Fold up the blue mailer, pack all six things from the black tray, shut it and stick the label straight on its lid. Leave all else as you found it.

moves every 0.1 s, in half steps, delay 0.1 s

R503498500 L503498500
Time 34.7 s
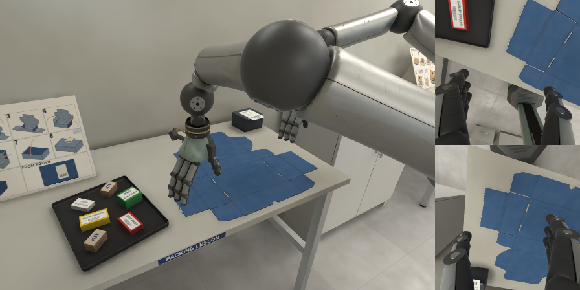C527 R577601470501600500433500426126t500425645i523574647m500574647r477574647e647506479 L491606394500600500567500575126t500576645i523426647m500426647r477426647e521514328

R503492500t500503500i500496500m500496500r500496500 L503492500t500496500i500504500m500504500r500504500
R503484500t500507500i500493500m500493500r500493500 L503482500t500493500i500507500m500507500r500507500
R503484497t500510500i500490500m500490500r500490500 L504482499t500490500i500510500m500510500r500510500
R503490497t500511500i500490500m500490500r500490500 Lt500489500i500510500m500510500r500510500
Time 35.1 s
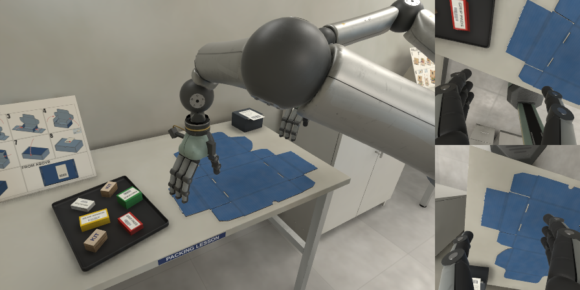C527 R577599470501600500433501426121t500429645i523568647m500568647r477568647e647505479 L491604394500600500567500575121t500571645i523432647m500432647r477432647e521514328

Rt500509499i500490499m500490499r500490499 L501496499t500491500i500511500m500511500r500511500
Rt500507499i500490499m500490499r500490499 L500498500t500492500i500511500m500511500r500511500
Rt500506500i500489500m500489500r500489500 Lt500494500i500511500m500511500r500511500
Rt500506500i500489500m500489500r500489500 Lt500494500i500511500m500511500r500511500
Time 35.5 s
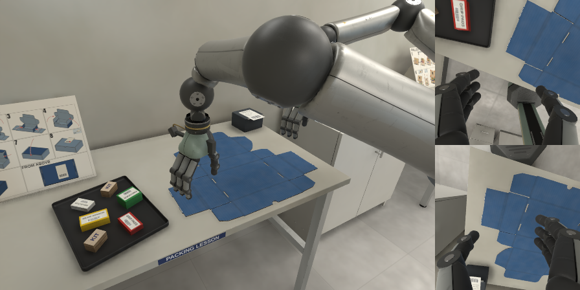C527 R577599470501600500433501426095t500440645i523554646m500554646r477554646e648505478 L491603394500600500567500575095t500559646i523446647m500446647r477446647e522513328

Rt500507500i500489500m500489500r500489500 Lt500493500i500511500m500511500r500511500
R506498500t500509500i500488500m500488500r500488500 L506496497t500492499i500511500m500511500r500511500
Rt500509500i500495500m500495500r500495500 Lt500491499i500505500m500505500r500505500
Rt500510500i500495500m500495500r500495500 Lt500491500i500505500m500505500r500505500
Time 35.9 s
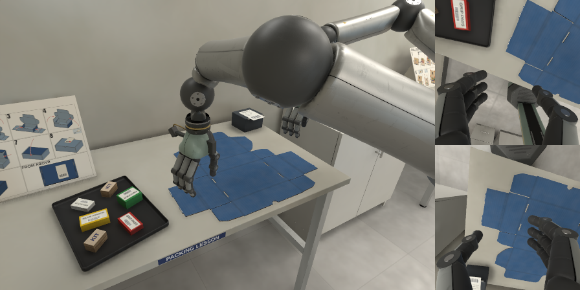C527 R577598470501600500433501426075t500448645i523541647m500541647r477541647e648505479 L491603394500600500567500575076t500551645i523458647m500458647r477458647e522513328

R501498499t500510500i500497500m500497500r500497500 Lt500490500i500504500m500504500r500504500
Rt500505500i500499500m500499500r500499500 Lt500499500i500501500m500501500r500501500
Rt500505500i500496500m500496500r500496500 Lt500494499i500505499m500505499r500505499
Rt500500499i500499500m500499500r500499500 Lt500499500i500501500m500501500r500501500
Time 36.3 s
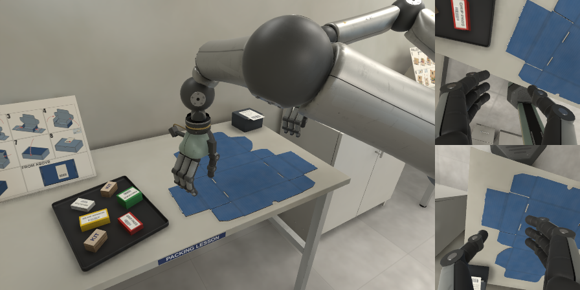C527 R577598470501600500433501426064t500456645i523538647m500538647r477538647e648505478 L491603394500600500567500575065t500544645i523462646m500462646r477462646e522513328

R503494500t500503500 L503492500t500496500
R503484500t500504500i500498500m500498500r500498500e496486499 L503482500t500496500i500501500m500501500r500501500e500486508
R503472500t500511499i500494500m500494500r500494500e496474499 L503472500t500489499i500506499m500506499r500506499e499474507
R503466497t500502500i500501500m500501500r500501500e494468500 L503464500t500498500i500499500m500499500r500499500e499466507
R503458497i500502500m500502500r500502500e496462499 L503458497i500498500m500498500r500498500e499462507
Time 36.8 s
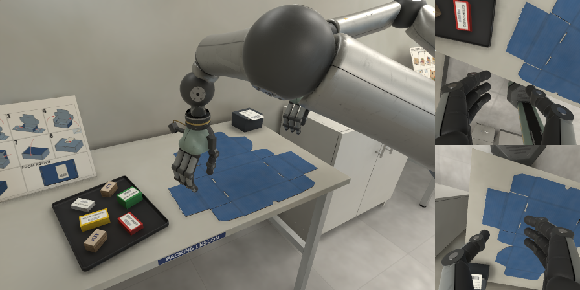C527 R577595470501600500433501426058t500460645i523536647m500536647r477536647e648502478 L491600394500600500567500575059t500540645i523464646m500464646r477464646e522510328

R503448500e497456497 L501450499t500502500e501458507
R503446500e497456497 L503446500e501456507
R503454500e496460499 L503452500e501458507
R503460500e494464500 L503458500e500462508
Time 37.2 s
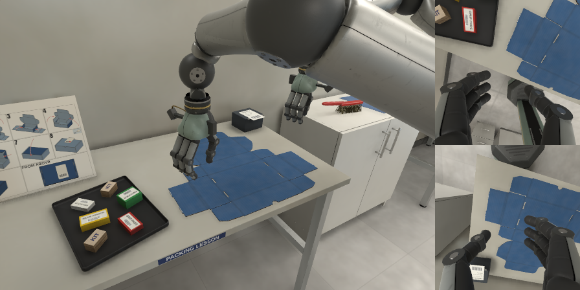C527 R577583470501600500433500426059t500460645i523538647m500538647r477538647e648490478 L491588394500600500567500575060t500539645i523462646m500462646r477462646e522498328

R503460500e494464500 L503460500e499462507
R501458499e496460499 L503458500e499460507
R503456497e496458499 L503456497e500460506
R504458499e496460499 L503458497e500462506
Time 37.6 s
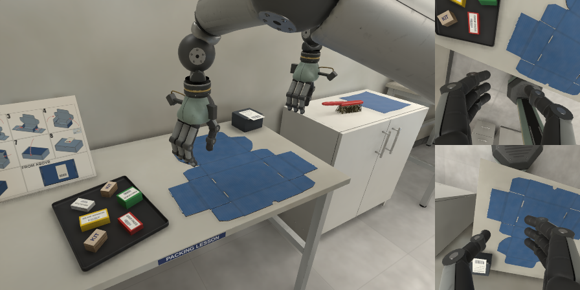C527 R577576470501600500433500426060t500460645i523538647m500538647r477538647e648483478 L491580394500600500567500575060t500539645i523462646m500462646r477462646e522491328

R503458500e496464499 L504458499e499462507
R503460500e494464500 L503458500e500462508
R503458500e494462500 L503456500e500460508
R503458500e496462499 L503458500e500462508
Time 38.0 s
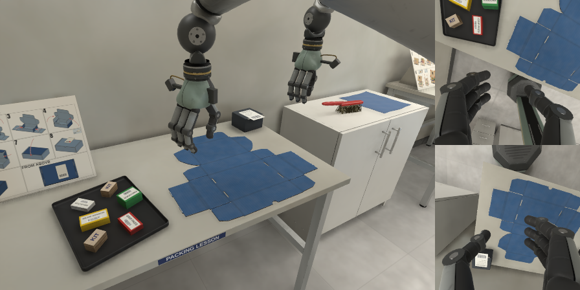C527 R577566470501600500433501426060t500460645i523538647m500538647r477538647e648472478 L491570394500600500567500575060t500539645i523462646m500462646r477462646e522480328

R501460499e496462499 L503460500e499464507
R503458497e496462499 L503458497e499462507
R504458499e494462500 L503458497e500460506
R503460500e494462500 L503458500e500462508
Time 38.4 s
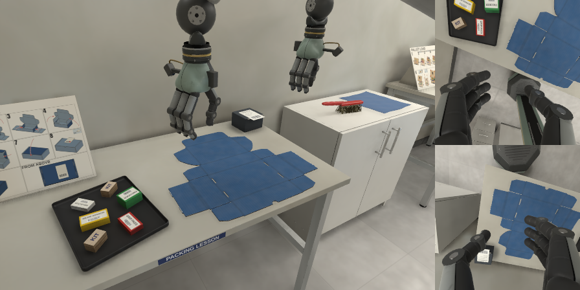C527 R577556470501600500433500426060t500460645i523538647m500538647r477538647e648463478 L491561394500600500567500575060t500539645i523462646m500462646r477462646e522471328

R503458500e496460499 L503456500e500460508
R503458500e496462499 L503458500e500462508
R504460499e494464500 L503460500e500464508
R503464497e494464500 L504464499e499464507
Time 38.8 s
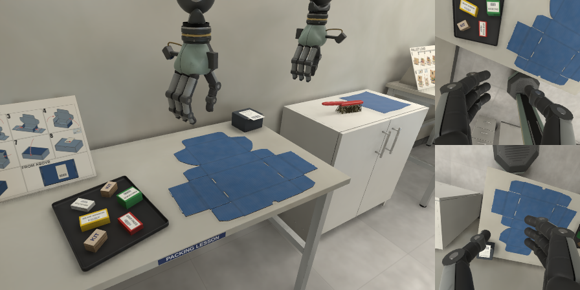C527 R577549470501600500433501426060t500460645i523538647m500538647r477538647e648456478 L491553394500600500567500575060t500539645i523462646m500462646r477462646e522464328

R501472499e493468501 L504470499e497468509
R503482500e493480501 L501482499e497480509
R503492500 L501492499
L503496500
